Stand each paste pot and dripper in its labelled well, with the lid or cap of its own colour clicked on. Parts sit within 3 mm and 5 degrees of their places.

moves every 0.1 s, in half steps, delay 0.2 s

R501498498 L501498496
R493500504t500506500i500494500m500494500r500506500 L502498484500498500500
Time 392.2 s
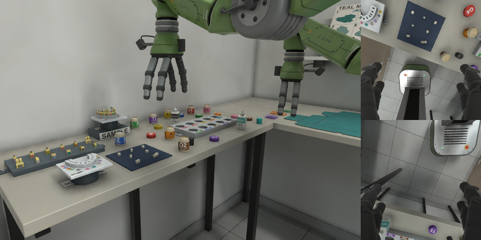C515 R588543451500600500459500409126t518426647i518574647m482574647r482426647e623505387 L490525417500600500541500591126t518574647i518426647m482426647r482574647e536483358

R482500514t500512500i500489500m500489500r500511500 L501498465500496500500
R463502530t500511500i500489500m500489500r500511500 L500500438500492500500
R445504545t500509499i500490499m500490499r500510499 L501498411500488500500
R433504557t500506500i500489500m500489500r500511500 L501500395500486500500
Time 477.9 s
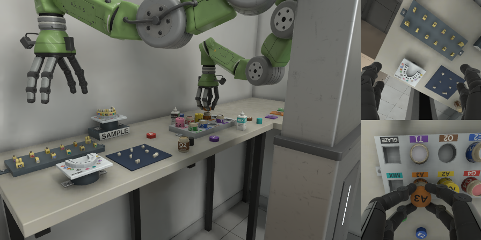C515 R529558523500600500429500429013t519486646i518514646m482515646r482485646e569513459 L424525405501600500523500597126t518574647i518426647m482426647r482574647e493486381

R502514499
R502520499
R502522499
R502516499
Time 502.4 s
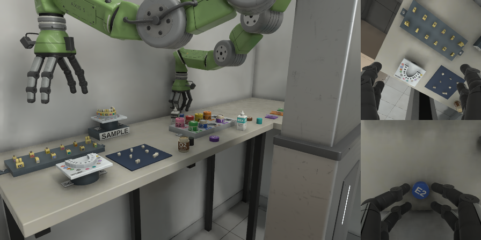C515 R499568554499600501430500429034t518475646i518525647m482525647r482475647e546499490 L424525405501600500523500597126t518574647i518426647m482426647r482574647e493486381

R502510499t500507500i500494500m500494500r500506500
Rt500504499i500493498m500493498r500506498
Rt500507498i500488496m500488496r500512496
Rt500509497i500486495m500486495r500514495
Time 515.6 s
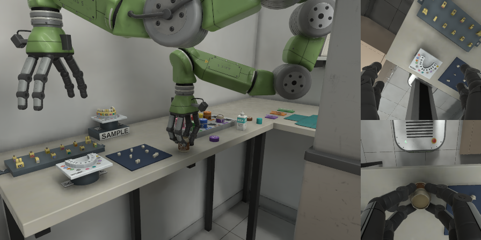C515 R502568439500600500429500429012t519486646i518514646m482513646r482486646e578519429 L430525388501600500523500597126t518574647i518426647m482426647r482574647e499486364

R513442522t499507497i500487495m500488496r500513495
R524434543t499508497i500486495m500487495r500514495
R535446565t499510496i500484494m500485494r500516494
R541466581t499511495i500482492m500483493r500518492
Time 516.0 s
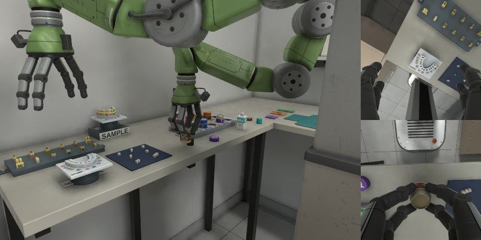C515 R504559442500600500429500429013t519486646i518514646m482513646r482486646e577518429 L430525387501600500523500597126t518574647i518426647m482426647r482574647e499486364

R544478590t499512495i500481492m500482492r500519491
R546484593
R546486593
R546484591
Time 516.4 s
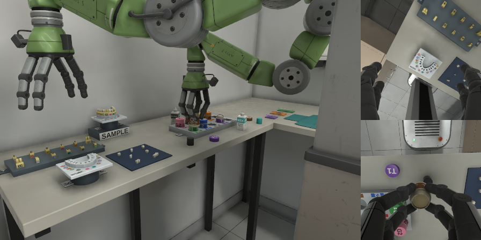C515 R513552460499600499429499429012t519486646i518514646m482513646r482486646e579516430 L430525387501600500523500597126t518574647i518426647m482426647r482574647e499486364

R546484591
R548486593
R548492593
R545502588
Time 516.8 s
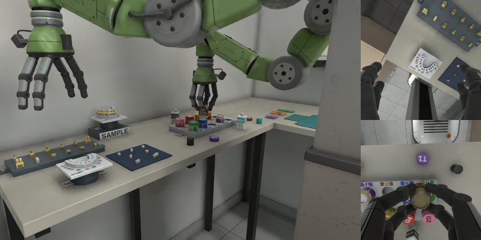C515 R522548479499600499429499429012t519486646i518514646m482513646r482486646e578513433 L430525387501600500523500597126t518574647i518426647m482426647r482574647e499486364

R538528574
R529554555
R516556533
R507544512
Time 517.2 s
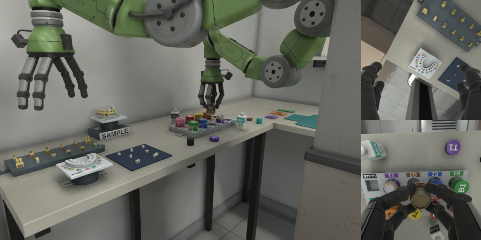C515 R531552497500600499429499429012t519486646i518514646m482513646r482486646e576513439 L430525388501600500523500597126t518574647i518426647m482426647r482574647e499486364

R504524501
hold
Rt499510496i501484493m501486494r501516493
R501500498t499508497i501487495m501489496r501513495
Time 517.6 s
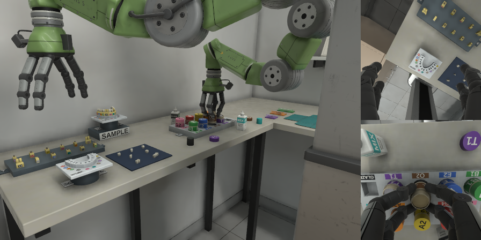C515 R532560500500600500429500429012t519486646i518514646m482513646r482486646e576516439 L430525388501600500523500597126t518574647i518426647m482426647r482574647e499486364

R501502498i501487495m501489496r501513495
R501508498i501487495m501489496r501513495
R501516498i501487495m501488496r501513495
R501526498i501487495m501488496r501513495
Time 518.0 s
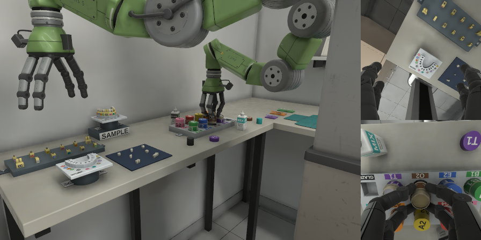C515 R532561500500600500429500429013t519486646i518514646m482513646r482486646e576516439 L430525388501600500523500597126t518574647i518426647m482426647r482574647e499486364

R501530498i501487495m501488495r501513495
R502520499i501487495m501488495r501513495
R502508499t499506497i501490496m501491496r501510496
Rt500502499i500497499m500497499r500504499
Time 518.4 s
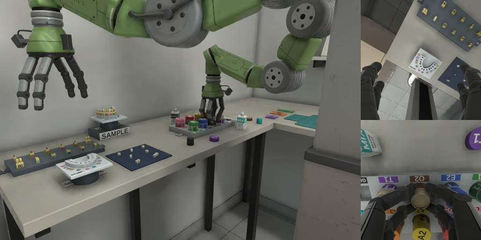C515 R532566500500600500429500429013t519486646i518514646m482513646r482486646e577517438 L430525388501600500523500597126t518574647i518426647m482426647r482574647e499486364

Rt500499500i500501500m500501500r500499500
Rt500499500i500501500m500501500r500499500
Rt500498500i500502500m500502500r500498500
Rt500498500i500502500m500503500r500498500
Rt500494500i500506500m500508500r500494500
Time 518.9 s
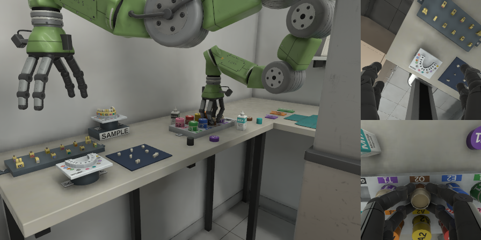C515 R532567500500600500429500429017t519484646i518516646m482514646r482484646e577517438 L430525388501600500523500597126t518574647i518426647m482426647r482574647e499486364

Rt499493500i500506500m500509500r500493500
Rt499495500m500506500
Rt499499500i500502500m500502500r500498500
hold
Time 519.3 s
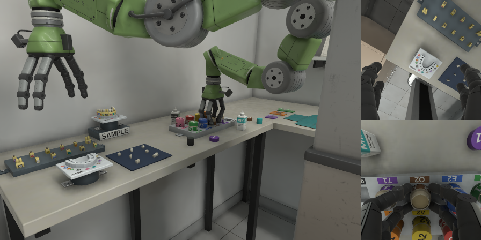C515 R532567500500600500429500429028t519477646i518521646m482522646r482478646e577517438 L430525388501600500523500597126t518574647i518426647m482426647r482574647e499486364

hold
hold
R500498500
R498500499
R498500499
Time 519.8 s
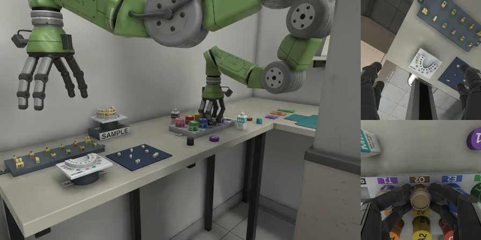C515 R532567500500600500429500429029t518477646i518522646m482523646r482477646e577517438 L430525388501600500523500597126t518574647i518426647m482426647r482574647e499486364

hold
hold
hold
R501478498
R500456492t500498500i500504500m500502500r500498500
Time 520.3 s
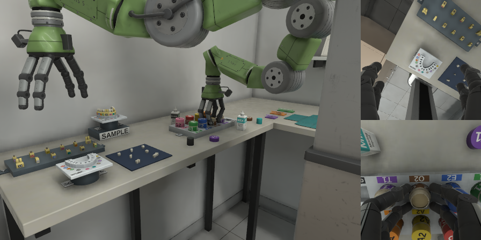C515 R532567500500600500429500429029t518477646i518522646m482523646r482477646e577517438 L430525388501600500523500597126t518574647i518426647m482426647r482574647e499486364

R500442469
R501444440i500502500
R500476415
R500516399
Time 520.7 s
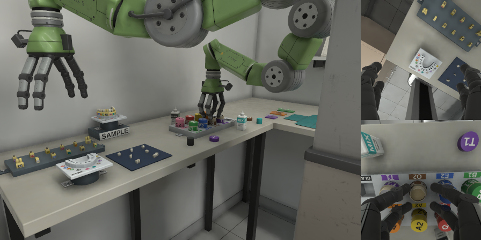C515 R531559497500600500429500429033t518476646i518525646m482524646r482476646e577516438 L430525388501600500523500597126t518574647i518426647m482426647r482574647e499486364

R501538395
R499542401
R500534423
R500522446
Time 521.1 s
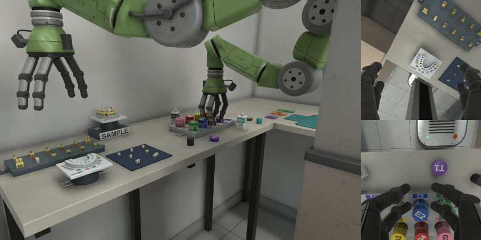C515 R531559477500600501429501429034t518475646i518525646m482525646r482475646e586517427 L430525387501600500523500597126t518574647i518426647m482426647r482574647e499486364

R501510473
R503504490
hold
hold
